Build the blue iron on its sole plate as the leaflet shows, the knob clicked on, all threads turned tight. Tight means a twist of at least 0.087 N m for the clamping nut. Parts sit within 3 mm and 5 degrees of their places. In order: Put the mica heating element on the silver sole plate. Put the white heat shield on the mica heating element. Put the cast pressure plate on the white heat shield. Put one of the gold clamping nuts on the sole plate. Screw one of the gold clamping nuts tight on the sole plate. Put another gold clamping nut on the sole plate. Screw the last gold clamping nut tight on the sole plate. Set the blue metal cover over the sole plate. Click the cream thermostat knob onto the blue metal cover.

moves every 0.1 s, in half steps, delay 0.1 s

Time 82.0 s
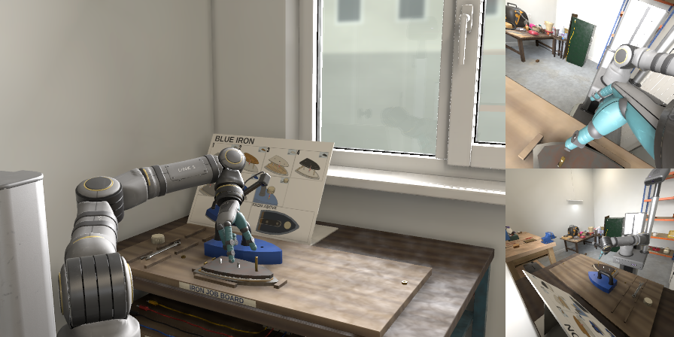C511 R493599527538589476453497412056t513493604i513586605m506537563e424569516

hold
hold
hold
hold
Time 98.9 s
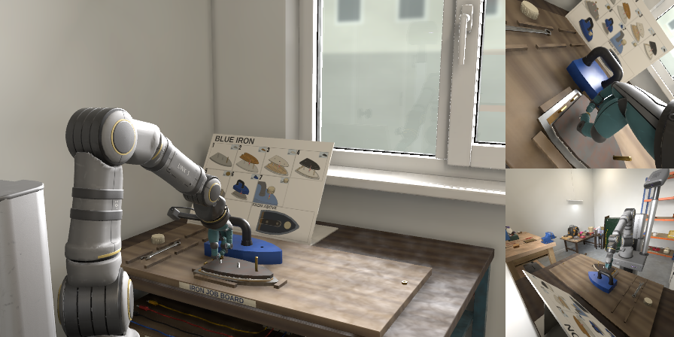C511 R481612553500600500539500592001t516528591i516546591m505538553e442529465

hold
R499504502
hold
R502504501
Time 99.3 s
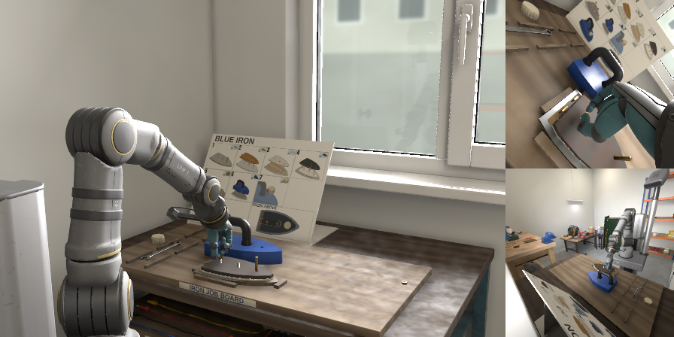C511 R480612553500600500539500592001t516528590i516546592m505538553e442529466

hold
R502502501
hold
hold
hold
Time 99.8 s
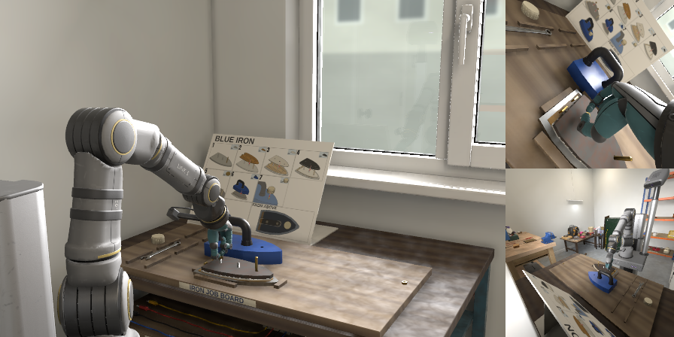C511 R480612553500600500539500592001t516528590i516546592m505538553e442529466

R499504502500502500500
hold
R500502504
R503504503
hold
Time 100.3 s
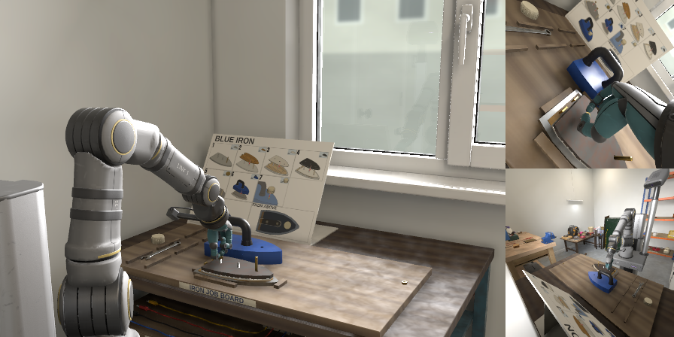C511 R480612553500600500540500592001t516528590i516546592m505538553e442529466

R506504500
R505502498
R506504496
R502502496
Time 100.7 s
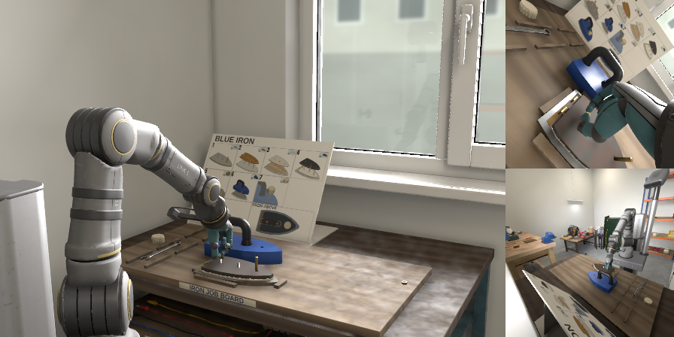C511 R481612553500600500540500592001t516528590i516546592m505538553e442529466

R500504496
R497502497
R496504498t499511495i502489493
R497502503
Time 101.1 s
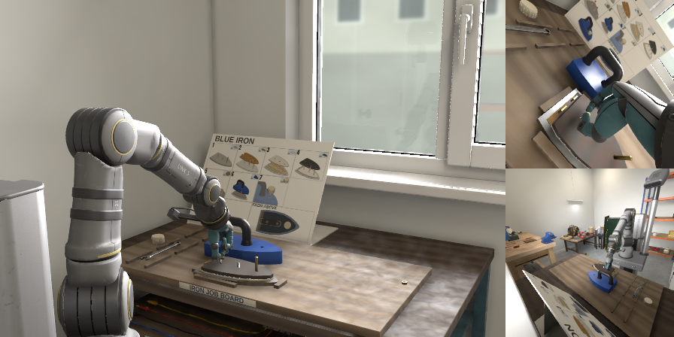C511 R481612552500600500540500592001t516529590i516547592m505538553e442529465

hold
R500502504
R504502502
hold
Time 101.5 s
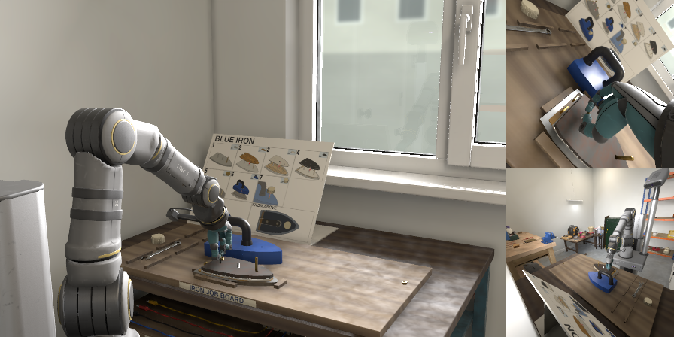C511 R480613553500600500540500592001t513529590i517546592m505538553e442529466

R504504500
Rt504510495
hold
hold
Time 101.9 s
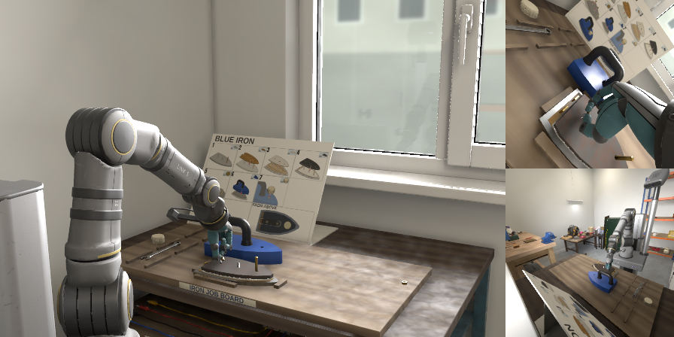C511 R481613553500600500540500592001t514529590i517546592m505538553e442529466

hold
hold
hold
hold
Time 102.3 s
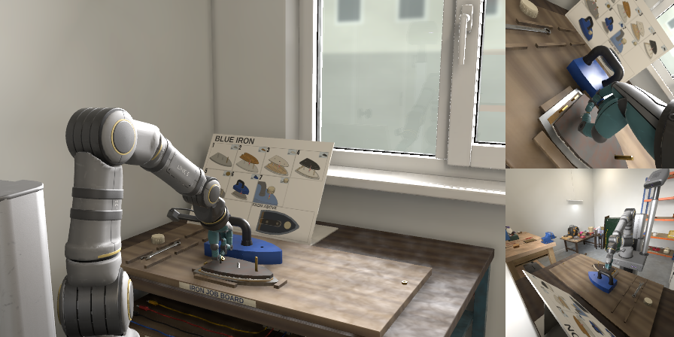C511 R481613553500600500540500592001t515529590i517546592m505538553e442529466

R501500503
hold
R502500501
R501498498
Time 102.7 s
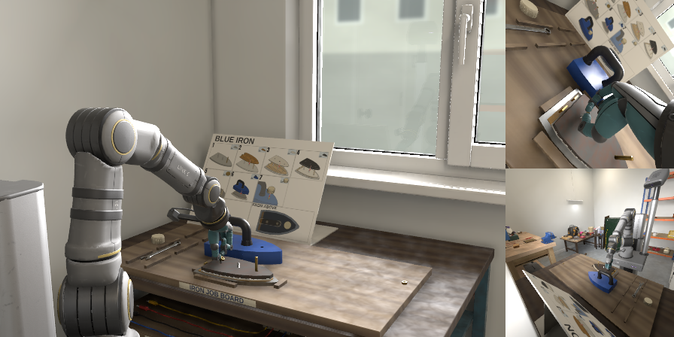C511 R481613553500600500540500592001t515529590i517546592m505538553e442529466

R501496498
R500496500
R499496502
R498496504
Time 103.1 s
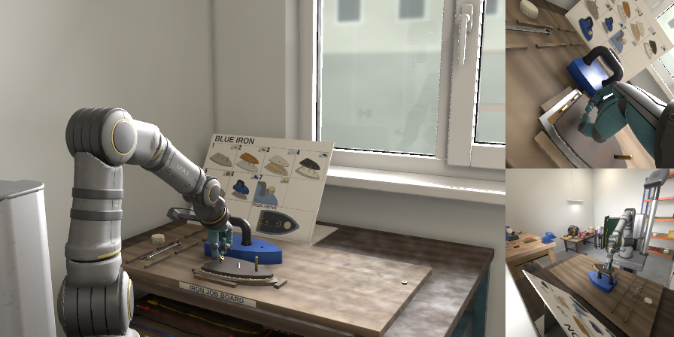C511 R481612553500600500540500592001t515529590i517546592m505538553e442529465

R499498502
R499502502
R500504500
hold
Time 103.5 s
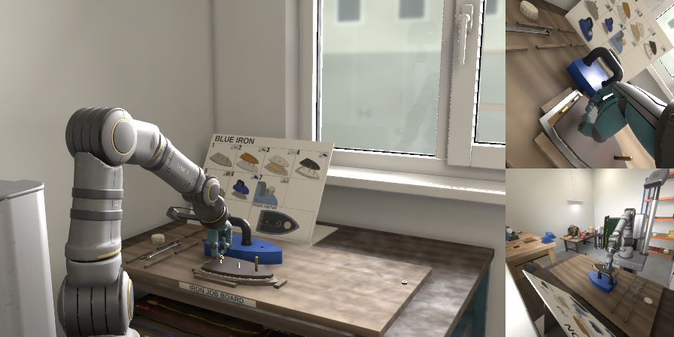C511 R480612553500600500540500592001t515529590i517546592m505538553e442529466

R502504501
R502504501
R502506501
hold
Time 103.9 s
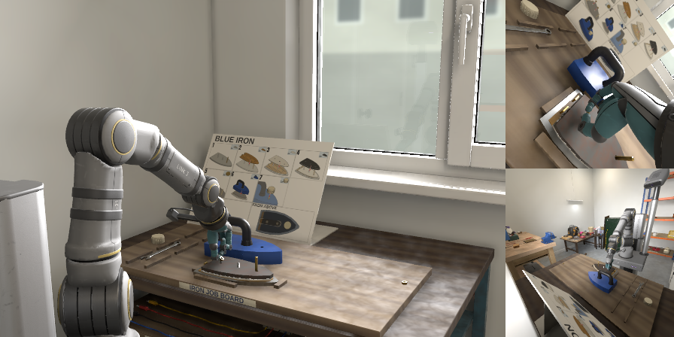C511 R480613553500600500540500592001t515528590i517546592m505538553e442529466

hold
R503504499
hold
hold
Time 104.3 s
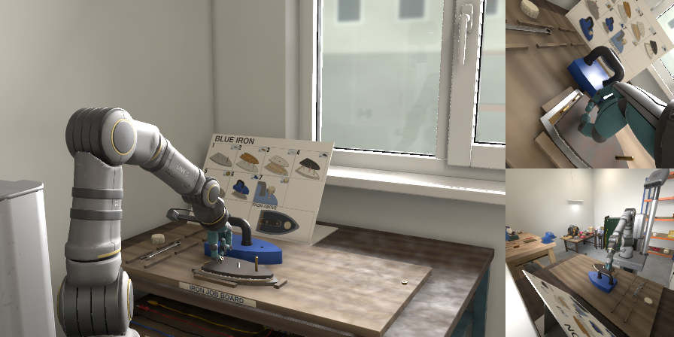C511 R480613553500600500540500592001t516528590i517546592m505538553e442529466

R502502501
hold
R500502500
hold
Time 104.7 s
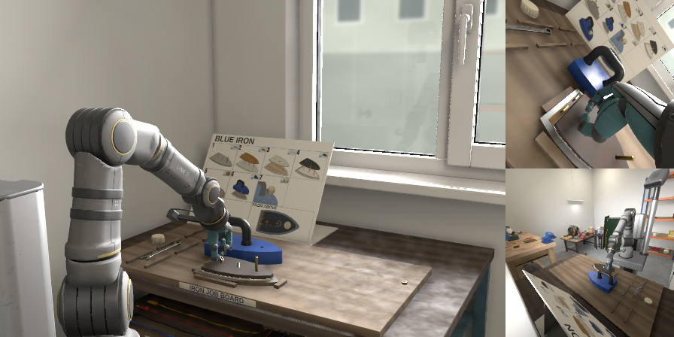C511 R480613553500600500540500592001t516528590i517546592m505538553e442529466

hold
hold
R502502501
R503500503
hold
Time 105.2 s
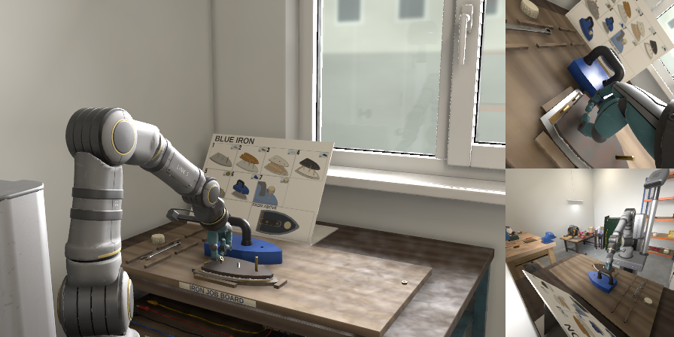C511 R480613553500600500540500592001t516528590i517546592m505538553e442529466

R506498502
R506496502t503511495
R502498501
R500502500
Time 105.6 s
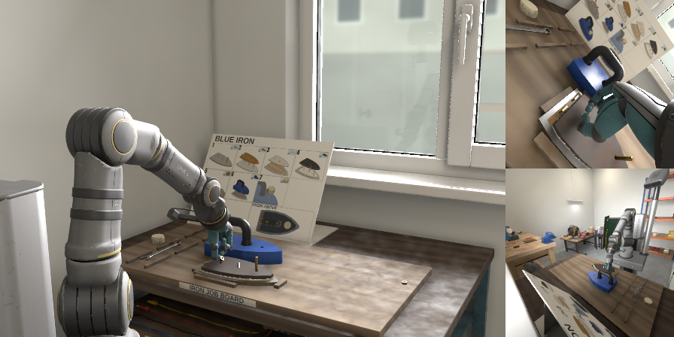C511 R481613553500600500540500592001t517528591i517545592m505538553e442529466

hold
R500504500
R500506500
R502504501
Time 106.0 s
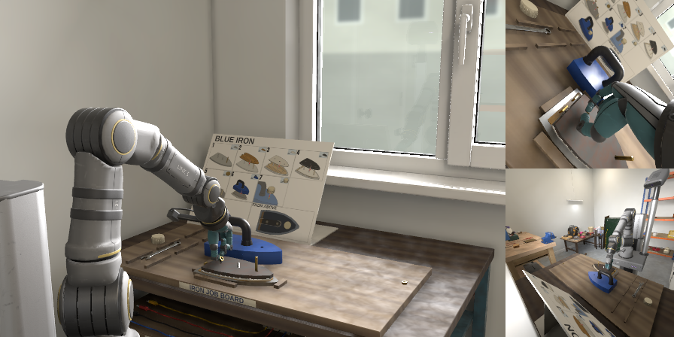C511 R481613553500600500540500592001t517528591i517545592m505538553e442529466

R504504502
R506500502
R504498500
R501500498t501513493i501491495
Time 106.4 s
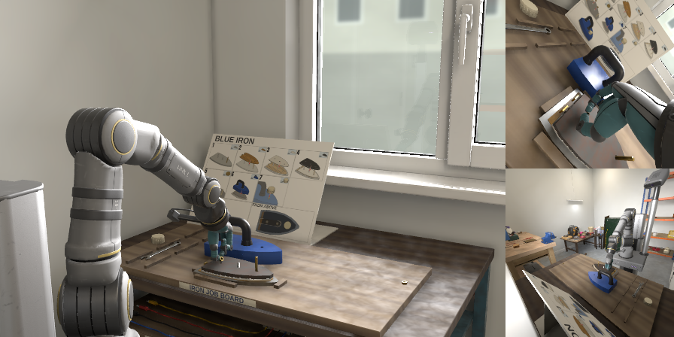C511 R481613553500600500540500592001t518527592i517544591m505538553e442529466

hold
R499502497i501493496
R500504500
hold
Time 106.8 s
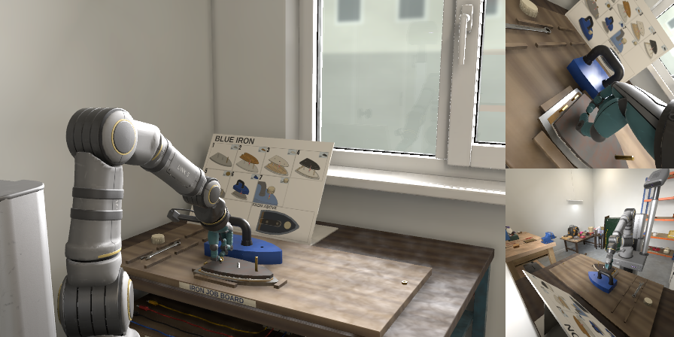C511 R481613553500600500540500592001t518527592i516545590m505538553e442529466

R500506500
hold
R501508498
R501506498
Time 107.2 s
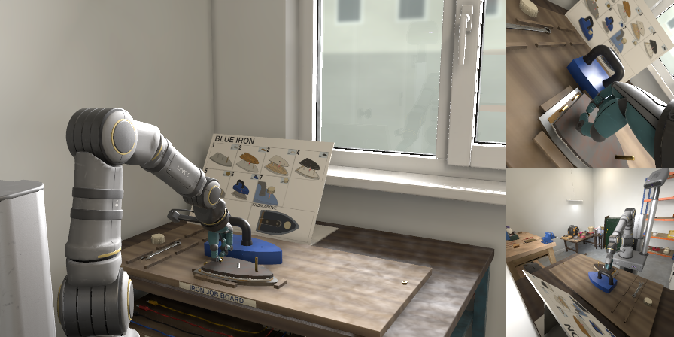C511 R481613553500600500540500592001t518527592i516544590m505538553e442529466

R501504498t499513492i501494498
hold
hold
R502502501
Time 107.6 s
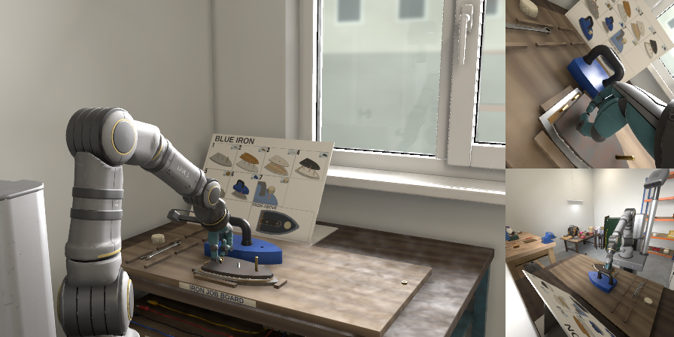C511 R481613553500600500540500592001t517527592i516545590m505538553e442529466

hold
R502504501
hold
Rt500514491i501494498
R504502500
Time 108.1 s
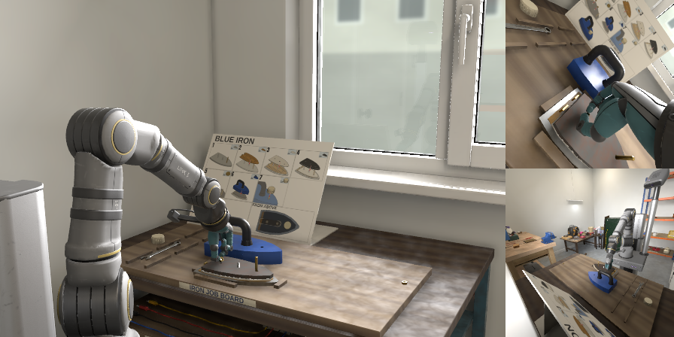C511 R481613553500600500540500592001t517527592i516545590m505538553e442529466

R503500497
R503498497
R503498497
R501496498
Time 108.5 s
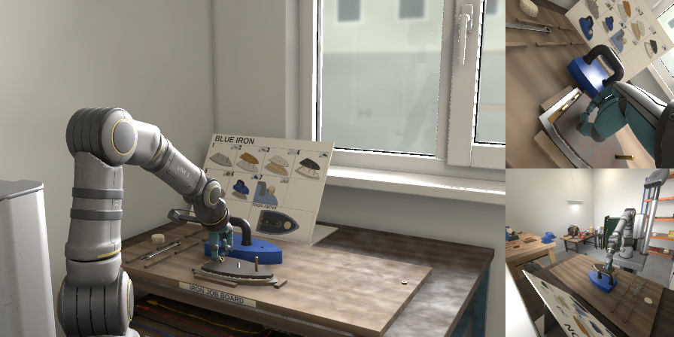C511 R481613552500600500540500592001t517528591i516546591m505538553e442529466

R499498497
R498500499t499511493i502489494
R500504500t499509495i503488492
Rt499506498i502486491
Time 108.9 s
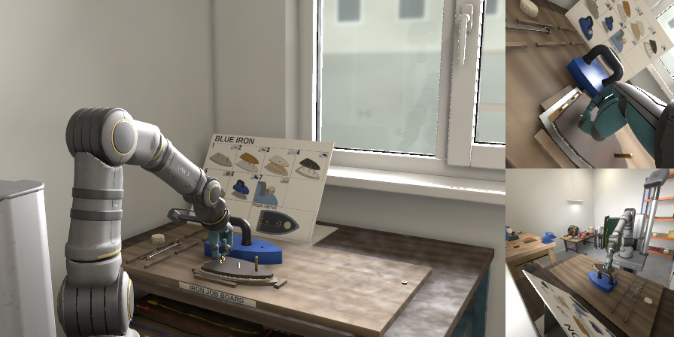C511 R481613552500600500540500592000t517534586i517548595m505538553e442529465

R500506500
Rt500504500i502490493
R500500500i502490493
Rt500505499
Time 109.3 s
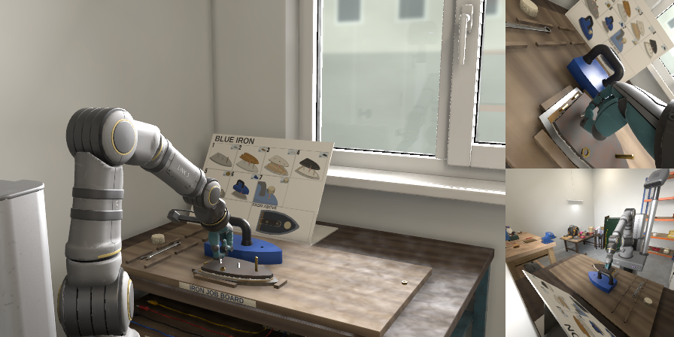C511 R481613552500600500540500592000t515535586i516544592m505538553e442529466

Rt500503500i501491495
Rt500502501i501492496
Rt500501501i501493496m500500501
Rt500499502i500495497m500500502
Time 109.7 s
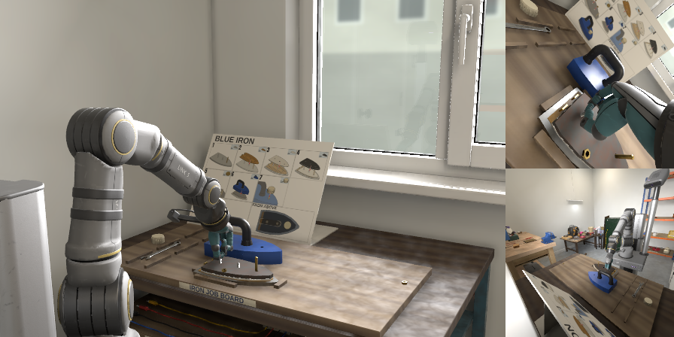C511 R481613552500600500540500592000t515535587i517544593m505538553e442529466

Rt499498502i499497497m500499503
Rt499492503i497504499m500499504
R503500499t499488503i498512499m500500505
Rt499487502i498515500m500500505
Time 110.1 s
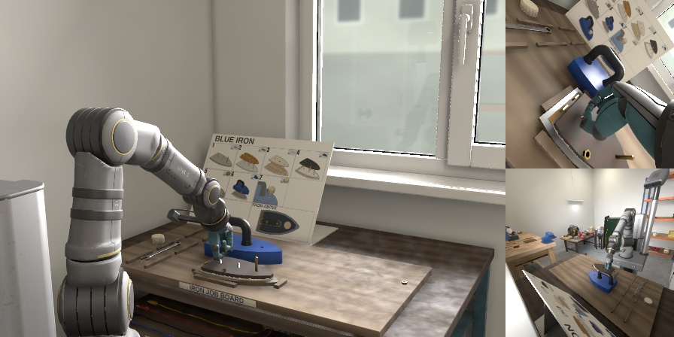C511 R481613552500600500540500592000t515532589i516545591m505537557e442529466

Rt499490501m500500504
Rt500495499i499505500m500500503
hold
hold
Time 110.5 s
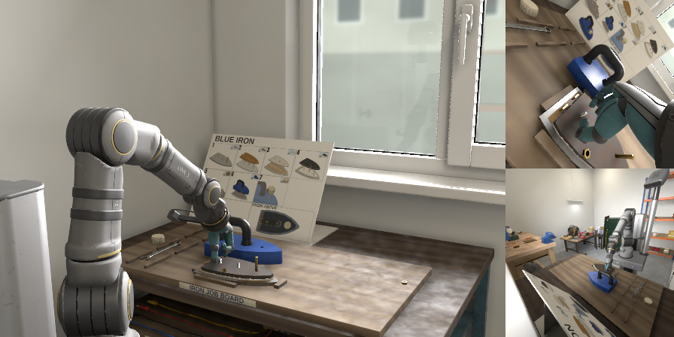C511 R481613552500600500540500592015t514520590i514559591m505537562e442529466

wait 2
R502494501
R502486501
R500476500
R499470502
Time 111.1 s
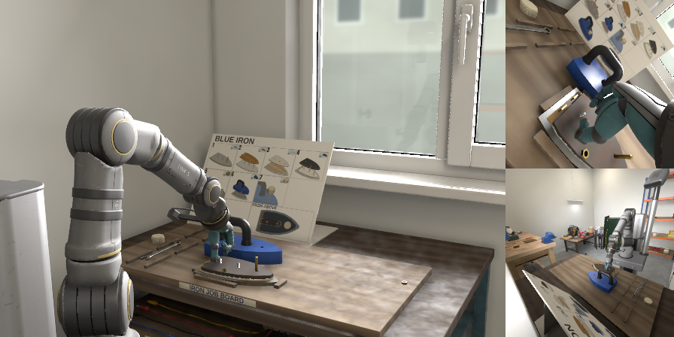C511 R481612552500600500540500592016t514520590i514559591m505537562e442529465

R498474504
hold
R499492502
hold
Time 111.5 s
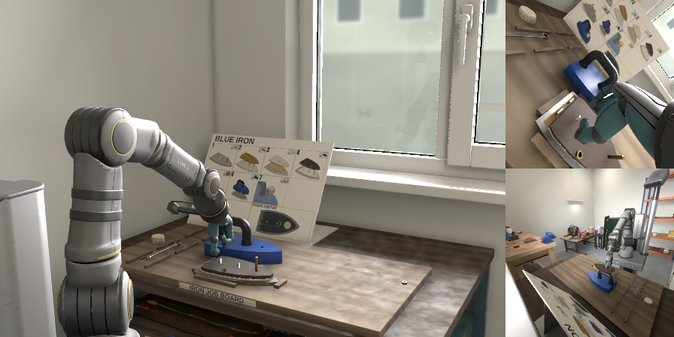C511 R481608553500600500540500592016t514520590i514559591m505537562e442529464

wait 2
R502502501
R502510501
R502520501
R500528500500498500500
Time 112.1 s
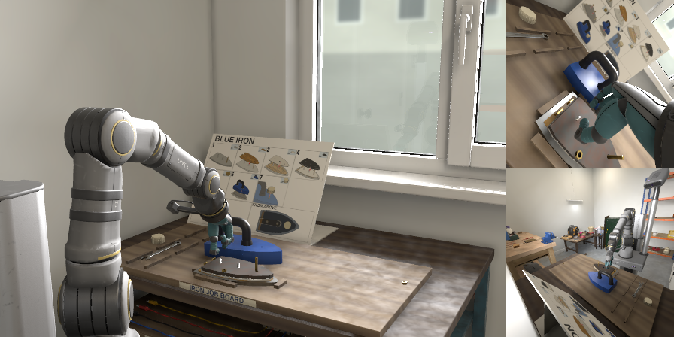C511 R481609553500600500540500592016t514520590i514559591m505537562e442529464

R500530500
R503522499
R503514499
hold
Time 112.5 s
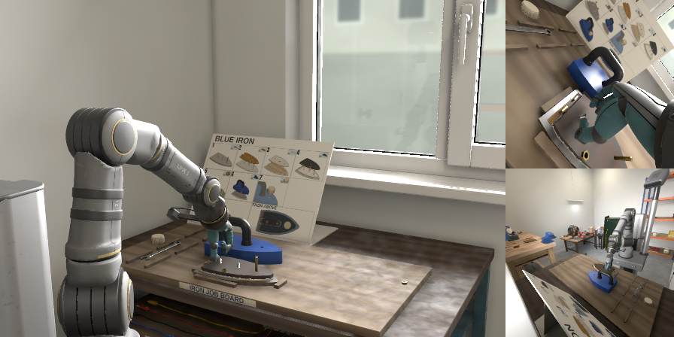C511 R481613553500600500539500592016t514520590i514559591m505537562e442529466

hold
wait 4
R499500502
hold
hold
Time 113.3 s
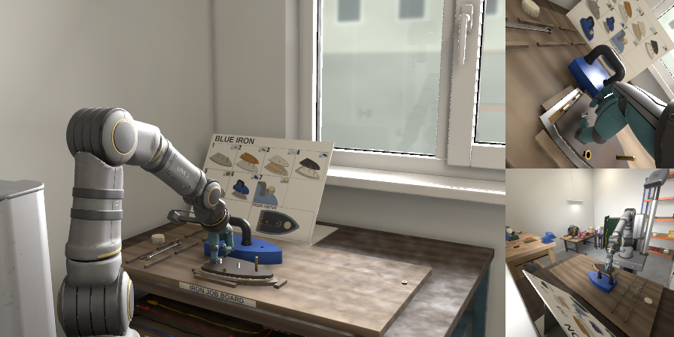C511 R481614553500600500539500592016t514520590i514559591m505537562e442529466

hold
hold
R502502501t500504500i500495500
R502504501
R502506501t500504500i500495500
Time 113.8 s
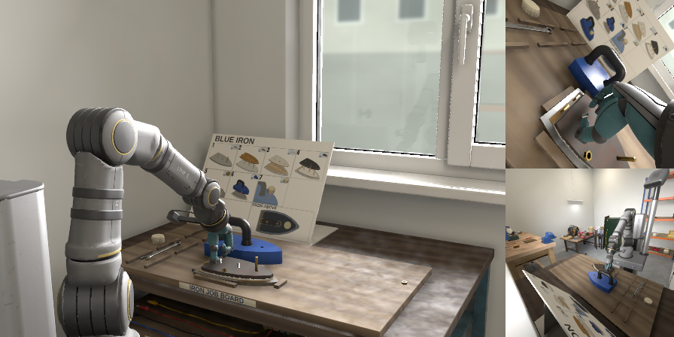C511 R481614553500600500539500592011t514522590i514555592m505537562e442529467

R502504501t500503500i500495500
Ri500495500
Rt500502500i500495500
Rt500503500i500495500
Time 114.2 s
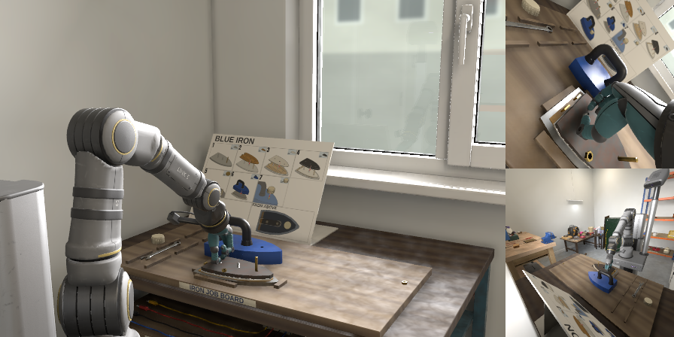C511 R481614553500600500539500592005t514525590i515550592m505537562e442529467

Rt500503500i500495500
Rt500503500i501495499
Rt500503500i501495499
Rt500500499i500499499
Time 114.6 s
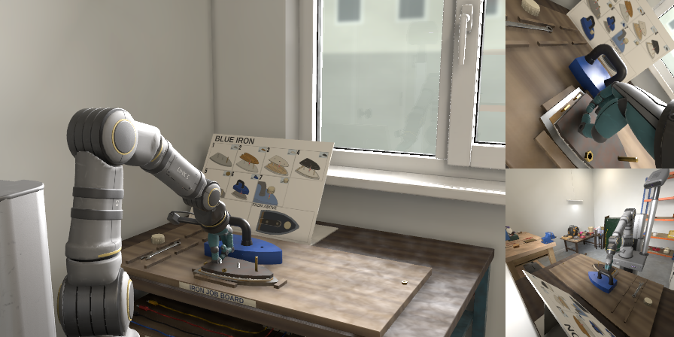C511 R481614553500600500539500592000t514528591i516544591m505537562e442529467

R502500501500504500500t501503498i501497498m500500498
R500500500499522502500t501506496i501495496m500500497
R501500498499542502500t501508497i501493496
R501500498500560500500t501509497i501492496m500500497
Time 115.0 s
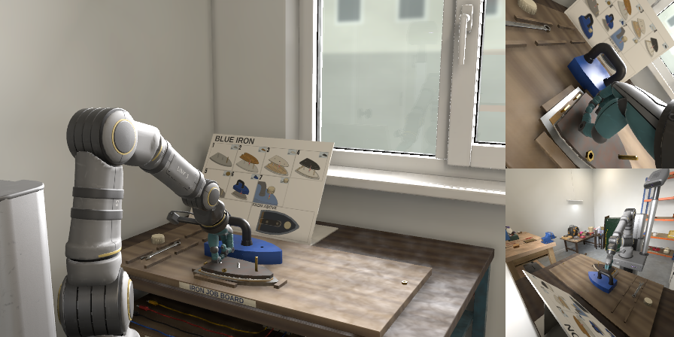C511 R481614553500600500546501589000t515529589i516543591m505537560e441529467

R501500498500576500500
R503500499501596498500m500500497
R503500499501614498500e451514553
R503500499502628496500m500500497
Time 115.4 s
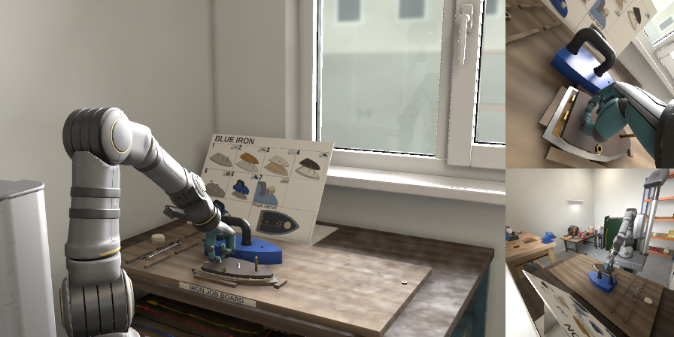C511 R481614552498600499580502560000t514530590i517544591m505537557e438530470

R501500498502616496500
R500500500502580496500
R500500500i501492494m500500498
hold
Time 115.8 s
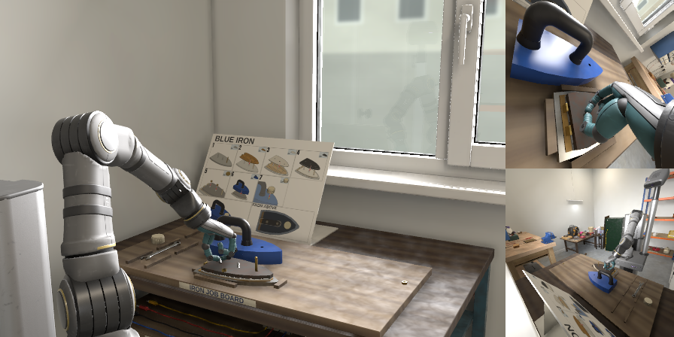C511 R481614552500600501599500515000t513530590i517543592m506537554e431533479

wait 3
Rt502504498i501495497
Rt500501500i500499500
Rt500499500i500501500
Rt500498500i500502500
Rt501497500i500503500
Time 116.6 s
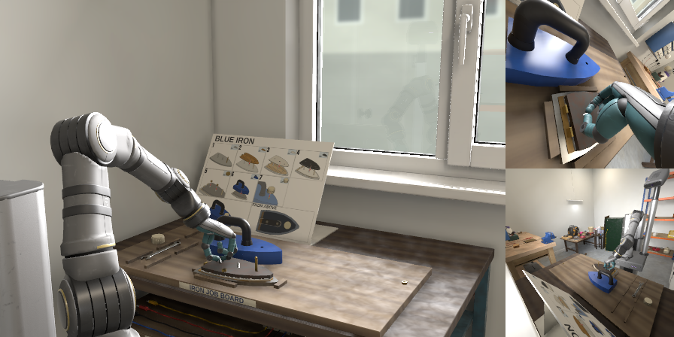C511 R481614552500600501599500513000t512529590i516544592m506537553e430533480

Rt500497500i499503500
Rt500494501i498509500m500500503
Rt501496501i499508500m500500505
Rt501499500m500500505
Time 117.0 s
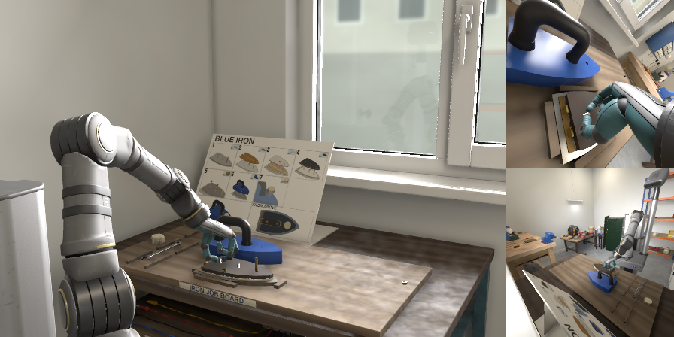C511 R481614552500600500599500513007t513524590i515551592m506537555e430533480

Rt502501500m500500505
Rm500500504
Rm500500503
hold
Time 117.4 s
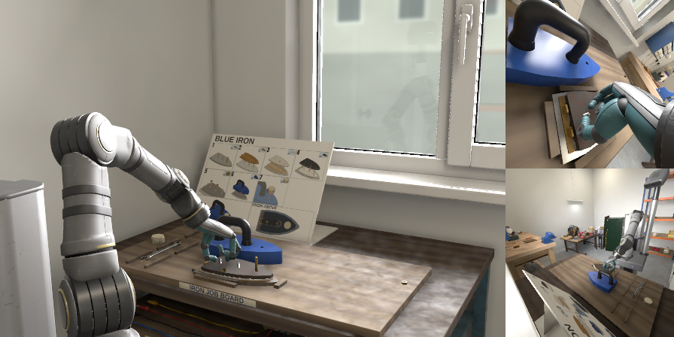C511 R481614552500600500599500513009t515524591i515554592m506537561e430533480

Rm500500501
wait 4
R503500499
hold
hold
R503492499t500499500i500501500
R503484499
R502476501
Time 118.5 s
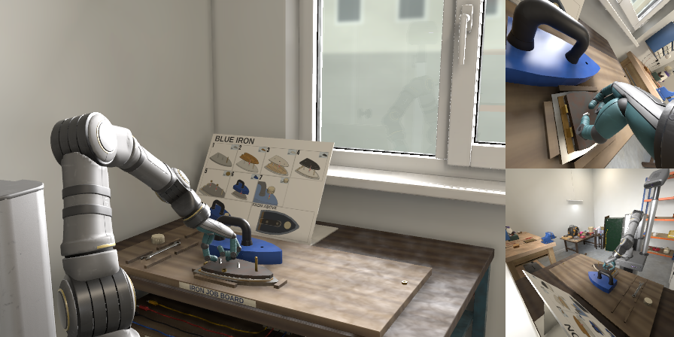C511 R481614552500600500599500513009t515524591i515555592m506537562e430533479

R503472499500502500500
R502464494500508500500
R505460487500516500500
R508460471498530499500
